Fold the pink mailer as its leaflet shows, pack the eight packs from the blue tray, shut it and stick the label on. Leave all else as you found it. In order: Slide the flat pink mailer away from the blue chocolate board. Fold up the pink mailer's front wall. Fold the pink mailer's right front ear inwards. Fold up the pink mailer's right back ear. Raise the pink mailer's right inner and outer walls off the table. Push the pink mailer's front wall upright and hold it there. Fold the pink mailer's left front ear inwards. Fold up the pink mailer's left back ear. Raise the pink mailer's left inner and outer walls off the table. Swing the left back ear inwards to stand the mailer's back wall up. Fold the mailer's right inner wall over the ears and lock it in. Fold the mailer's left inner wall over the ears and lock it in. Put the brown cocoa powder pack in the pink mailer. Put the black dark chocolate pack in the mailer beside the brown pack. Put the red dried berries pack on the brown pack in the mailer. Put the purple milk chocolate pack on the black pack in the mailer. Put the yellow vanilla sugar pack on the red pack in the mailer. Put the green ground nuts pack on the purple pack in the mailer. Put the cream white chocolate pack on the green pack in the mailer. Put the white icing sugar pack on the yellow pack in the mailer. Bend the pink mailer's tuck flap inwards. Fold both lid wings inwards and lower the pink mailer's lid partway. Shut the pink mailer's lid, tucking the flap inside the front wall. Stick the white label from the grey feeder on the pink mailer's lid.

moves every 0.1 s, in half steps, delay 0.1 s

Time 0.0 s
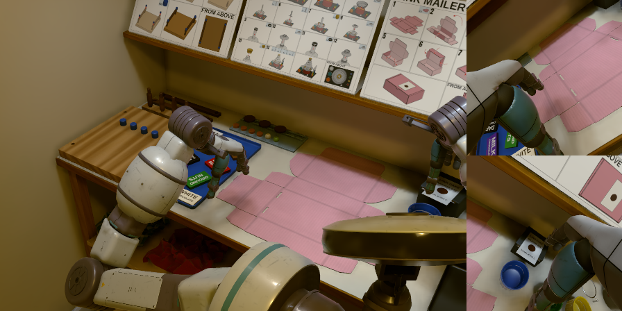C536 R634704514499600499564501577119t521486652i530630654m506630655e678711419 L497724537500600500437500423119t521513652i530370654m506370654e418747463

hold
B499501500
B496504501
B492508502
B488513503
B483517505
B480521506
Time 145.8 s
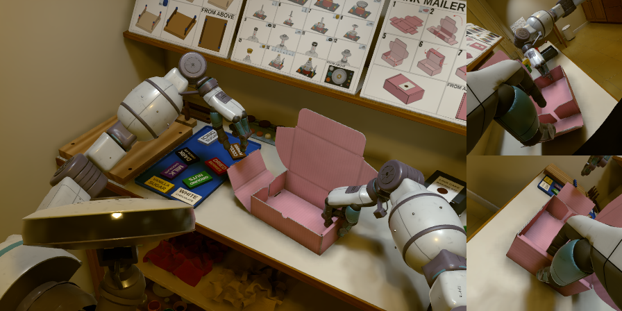C536 R572748511494600505420492560000t522549654i524576654m509556580e602702385 L502712563520597487422524557021t521472653i523415655m509446593e399715524

R500516500506500510500 L477524519498502499500t500497500i500501500m500500501
R499518502 L477534519i500498500
R499520502500500504500i500499500 L477538519497500496500i500499500
R499522502 L479540519497500496500
R499524502 L482538518496500498500
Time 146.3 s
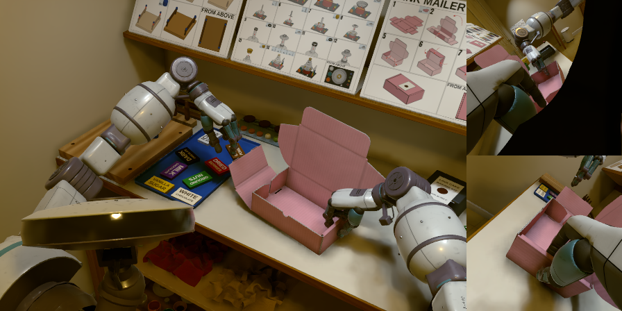C536 R572748511488599510421484559000t521549654i524576654m509556580e603705382 L495718568521596485423526558019t522469653i523415655m509446593e396717524

L489524512e489504499
hold
R499524502
hold
hold
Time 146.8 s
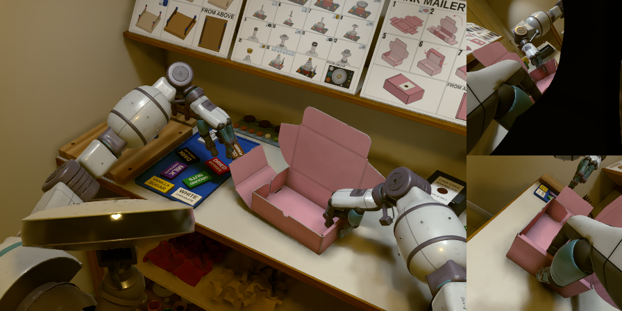C536 R572748511488599510421484559000t521549654i524576654m509556579e603706382 L493722569522596484423527557018t522469653i523415655m509446593e394719523

L503504504
L504492502
R498520504 L505468503498502499500
R499518502 L514462498496506495500
R499514502 L530480490494512490500
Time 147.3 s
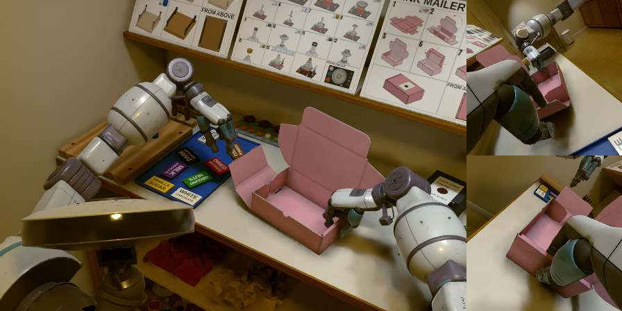C536 R572748511488599510421485559000t521548654i524576654m509556580e603706382 L494717569522596483424528558018t522469653i523415655m509446593e395718524

R499512502 L540502487490514488500
R498510504 L541512485490514488500
R499508502t501509497 L534520486493510492500
R499508502 L522526489
L511530492498502499500
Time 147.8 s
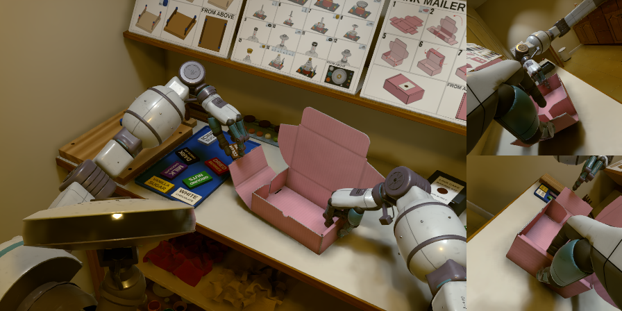C536 R572748511488599509421485559000t521549654i524576654m509556580e603706382 L503718565528592474433539563018t522469653i523415655m509446593e405719524

L508530493e495512497
L510530494
L510530494
L507524495
L504512497
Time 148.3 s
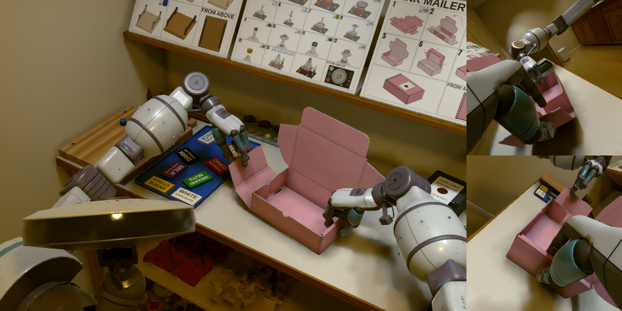C536 R572748511488599509421485559000t521548654i524576654m509556580e603706382 L506726563528592473434539564018t522469653i523415655m509446593e404723523

hold
hold
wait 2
L500500500
hold
L500500500
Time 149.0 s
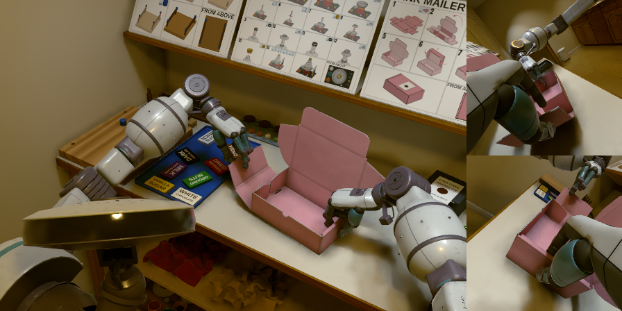C536 R572748511488599509421485559000t521548654i524576654m509556580e603706382 L506726562529592473434539564018t522469653i523415655m509446593e404724522

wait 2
Rt500510497i500498499 Lt500498500i500501500
Rt501512496i501495498 Lt500495500i501504500
Rm500500499 Li500505500
Lt499495500i500505500
Lt499495500i500505500
Rm500499499 Lt500495500i501505500
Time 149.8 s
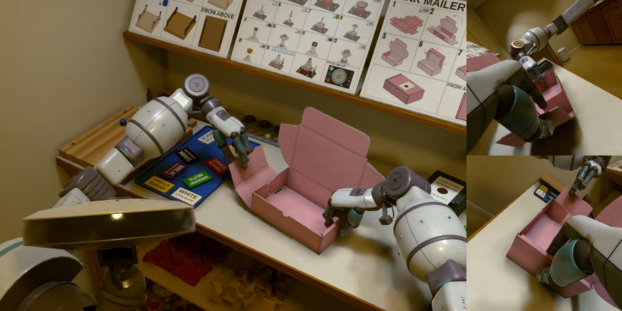C536 R572748511488599509421485559000t521549654i524575653m509557580e603706382 L506726562529592473434539564012t522465653i523419655m509446593e404724522

Lt500495500i500505500
Lt500495500i500505500
Lt500495500i501505500
Lt500495500i501505500
Lt500495500i501505500
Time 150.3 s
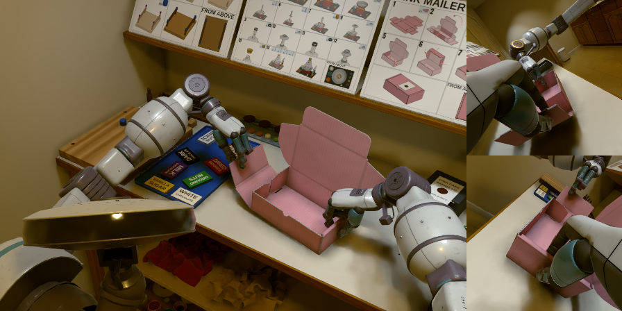C536 R572748511488599509421485559000t521549654i524575653m509557579e603706382 L506726562529592473434539564000t521456654i524427655m509446593e404724522

Lt500495500i500505500
L500502500t500495500i500505500
R503508499 L500504491500496500500t500497499i500502499m500500499
R507508495500498500500 L499508479500494500500t501494497i501506497m500500497
R511508492 L498510474500492500500t501490496i501508496m500501496
